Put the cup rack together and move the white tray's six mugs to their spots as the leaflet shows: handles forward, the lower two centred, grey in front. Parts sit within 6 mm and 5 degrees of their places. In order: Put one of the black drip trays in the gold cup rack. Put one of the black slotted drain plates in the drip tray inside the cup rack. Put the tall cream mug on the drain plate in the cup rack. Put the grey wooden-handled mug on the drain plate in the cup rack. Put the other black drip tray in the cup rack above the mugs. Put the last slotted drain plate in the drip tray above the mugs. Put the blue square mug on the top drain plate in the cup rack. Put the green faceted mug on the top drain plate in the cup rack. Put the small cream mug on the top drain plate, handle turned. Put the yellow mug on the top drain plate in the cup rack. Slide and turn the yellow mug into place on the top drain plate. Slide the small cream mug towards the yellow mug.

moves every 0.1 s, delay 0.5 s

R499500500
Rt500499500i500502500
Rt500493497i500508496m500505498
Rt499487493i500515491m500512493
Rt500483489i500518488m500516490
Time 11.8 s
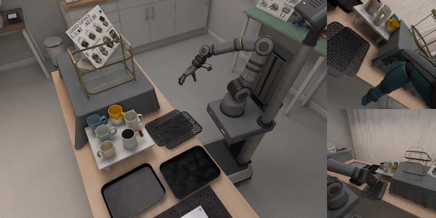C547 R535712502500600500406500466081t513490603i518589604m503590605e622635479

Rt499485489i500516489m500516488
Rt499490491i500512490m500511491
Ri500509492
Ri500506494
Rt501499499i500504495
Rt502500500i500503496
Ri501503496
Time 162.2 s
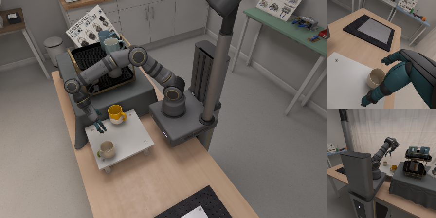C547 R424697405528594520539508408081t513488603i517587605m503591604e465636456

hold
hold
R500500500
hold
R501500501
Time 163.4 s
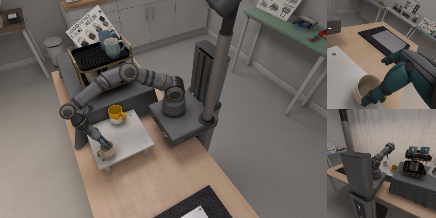C547 R426709391526594522565500424081t513488603i517587605m503591604e455649445

R499529501
R500526500
R500520500500500500500
R500515500
R500508500
R500504500
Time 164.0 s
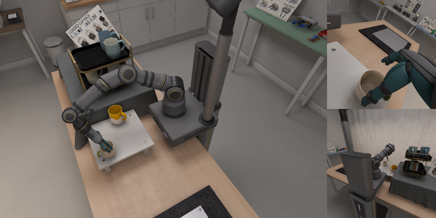C547 R426719391526594522565500424081t513488603i517588605m503591604e453653445

hold
Rt500503501i500497501m500498501
Rt500505502i500494501m500495501
Ri500495501
Rm500495500
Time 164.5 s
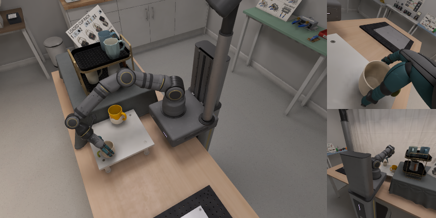C547 R426726391526594522565500424081t513488603i517588605m503591604e452656444

Rt500498499i501505498m500495500
Rm500495500
Rm500495500
Rm500495500
Ri500504499m500495500
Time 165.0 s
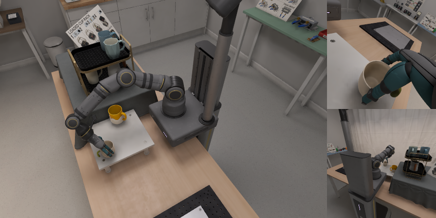C547 R426727391526594522565500424080t513491604i517582606m503587605e452656444

Rm500495500
Rm500495500
Rm500495500
Rm500495500
Rm500495500
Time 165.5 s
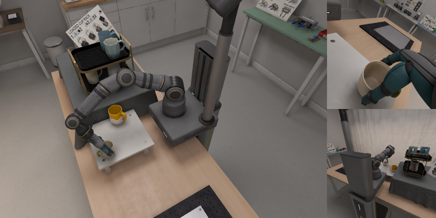C547 R426727391526594522565500424080t513489603i518583606m503580605e452656444

Rm500495500
Rt500503501m501500500
Rt500521503i500491502m500496499
Rt501537502i499481503m500491498
Rt502546498i499473503m500485497
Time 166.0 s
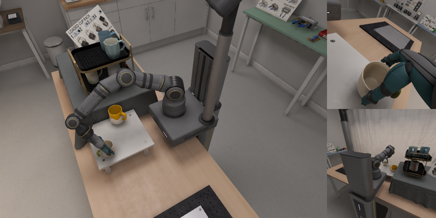C547 R426727391526594522565500424078t513489603i518587605m503573605e452656444

Rt501539497i499478501m501480496
Rt500538496m501478495
Ri499479500
Ri499481500
hold
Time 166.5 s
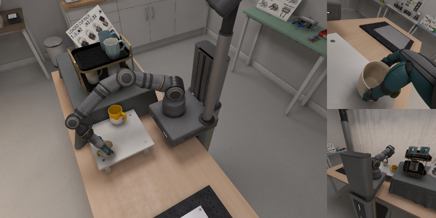C547 R426726391526594522565500424064t514500605i518577607m503575605e452656445

R500498501
R500487501
R498473501500501500500
R493459505500504500500
R487450511500508500500
R480447519500513500500
R474446523500517499500
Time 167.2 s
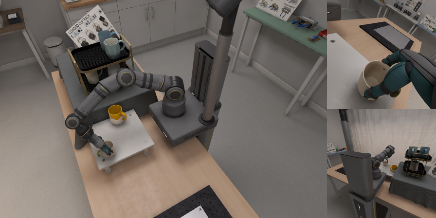C547 R426726391526594522565500424062t514500605i518575608m503574605e452656445

R471447528500520499500
R471448530500522499500t499538496
R473449533500523500500
R475449534500525500500
R477449536500526500500
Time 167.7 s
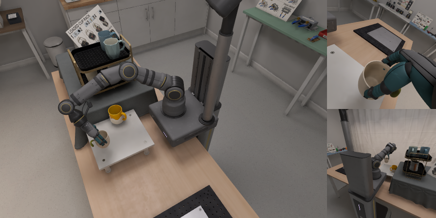C547 R421706396528594519556500417062t514500605i518575607m503574605e455649448

R479450538500528500500
R482451540500529500500
R484452540500530500500
R488454539500530500500
R490457537500531499500
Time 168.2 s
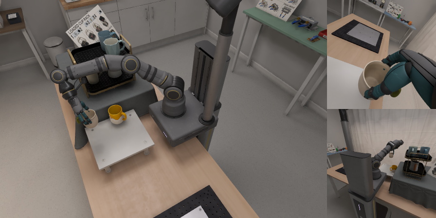C547 R409683409533594508523500403062t513500605i518575608m503574605e458644455

R493461536500531499500
R495464535500531500500
R498467534500531500500
R500468534500531500500
R501471533500531500500
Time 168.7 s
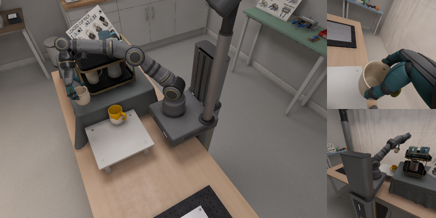C547 R401661427533594492476500403063t513499605i518575608m503574605e464638463

R501473532500530500500
R502477531501530500500
R503479530501530500500
R503481530500531500500t499537496m501479496
R503483530500531500500
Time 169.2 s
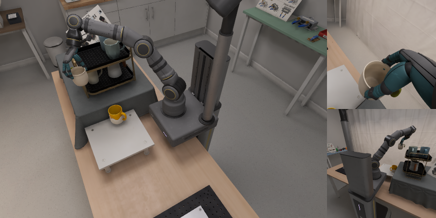C547 R400643444524594475429500429063t513499605i518575608m503574605e478627468

R502486530500531500500
R501489530501531500500
R500491531501531500500
R498493532501531500500
R496495533500531500500
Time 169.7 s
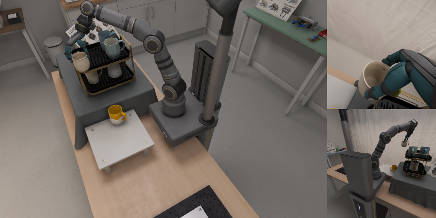C547 R400635456512594467406500466063t512499605i518575608m503574605e488622466

R494498533500531500500
R491500535500531500500t502537496
R488502536501531500500
R483505539501531500500
R479508540501530500500
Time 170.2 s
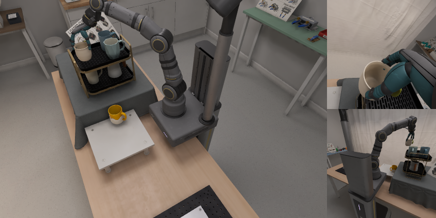C547 R400630472494594466402500519063t511499605i518575608m503574605e497618462

R475511542500530500500
R473512541500528500500
R476511535501523500500
R481509525501517500500
R489505513
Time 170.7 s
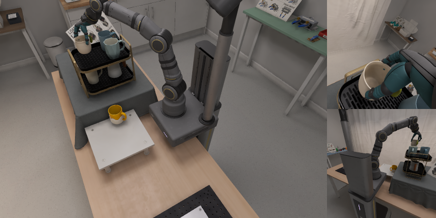C547 R395631487480594472420500559063t511499605i518574608m503574605e495619462

R495502505t503537497
R499500501
hold
hold
R499509500501502500500
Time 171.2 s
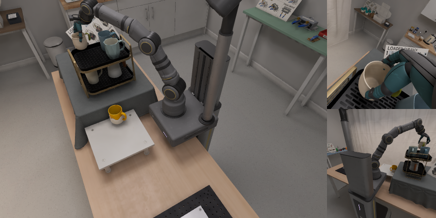C547 R384636504471594482447500585063t511499605i518574608m503574605e481625467

R498519501501503499500
R498527501
R499528500e510495500
R500524499
R500517500
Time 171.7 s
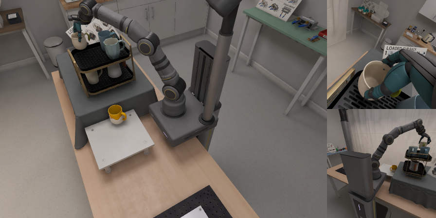C547 R384636504471594482447500585063t513499605i517574608m503573605e481626467

R499509499
hold
hold
hold
R500500500t500519501i499491501m501489499
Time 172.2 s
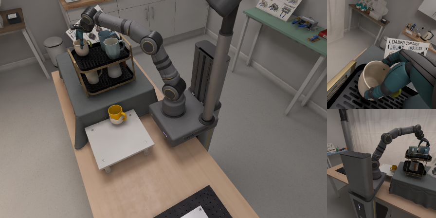C547 R384648505471594483449500586063t513499605i517574608m503573605e485623466

Rt501500500i500499500m500499500
Rt500499500i500501500m500501500
Rt500499500i500501500m500502500
Rt500499501i500502500m500503500
Rt500499501i500502500m500503500
Rt500496499i500509497m500510500
Rt500497499i500512496m500511500
Ri500514494
